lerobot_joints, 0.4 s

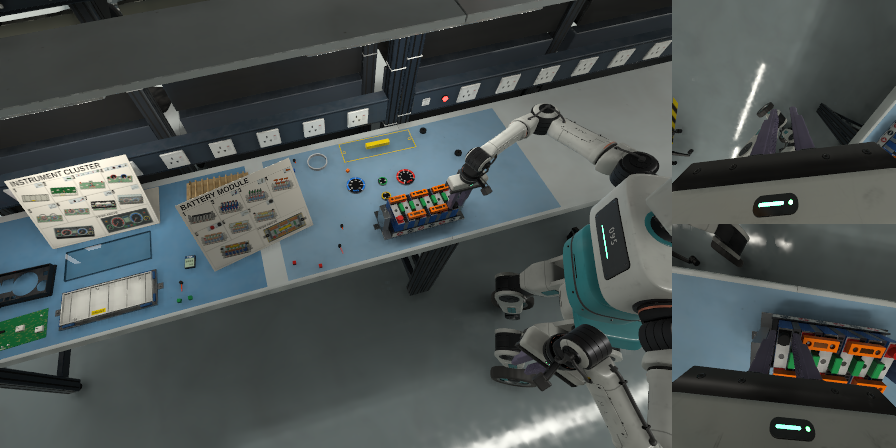R joints 77 48 -80 99 -99 91 -68, 476 -240 859, 1 0 -100, 88 47 1, 30. L joints 105 75 -73 119 110 -115 111, 334 341 1064, 0 0 -100, 88 -48 0, 22. Torso joints 336. Base. Camera 732 549 2004, 13 -47 -87, -98 -21 -3
{"right_j1.pos": 76.9, "right_j2.pos": 48.3, "right_j3.pos": -80.3, "right_j4.pos": 99.4, "right_j5.pos": -98.9, "right_j6.pos": 90.7, "right_j7.pos": -67.5, "right_grip.pos": 24, "left_j1.pos": 104.5, "left_j2.pos": 74.9, "left_j3.pos": -72.9, "left_j4.pos": 119.4, "left_j5.pos": 110.2, "left_j6.pos": -114.6, "left_j7.pos": 111.3, "left_grip.pos": 18, "t1.pos": 335.8, "forward.pos": 0.0, "left.pos": 0.0, "turn_left.pos": 0.0}

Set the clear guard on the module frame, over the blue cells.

{"right_j1.pos": 78.3, "right_j2.pos": 48.6, "right_j3.pos": -79.4, "right_j4.pos": 100.0, "right_j5.pos": -97.6, "right_j6.pos": 92.4, "right_j7.pos": -67.3, "right_grip.pos": 24, "left_j1.pos": 104.6, "left_j2.pos": 74.9, "left_j3.pos": -72.8, "left_j4.pos": 119.5, "left_j5.pos": 110.2, "left_j6.pos": -114.6, "left_j7.pos": 111.3, "left_grip.pos": 18, "t1.pos": 335.9, "forward.pos": 0.1, "left.pos": 0.1, "turn_left.pos": 0.0}
